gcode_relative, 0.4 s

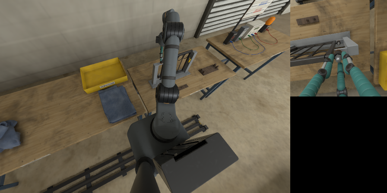R 600 -297 349, 0 0 -100, -55 84 0, 27. Base. Camera 0 141 930, 45 -20 -87, -41 -91 0

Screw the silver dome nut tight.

G91 G1 X0.1 Y0.1 Z0.0 A-0.2 B0.0 C29.8 S9.8
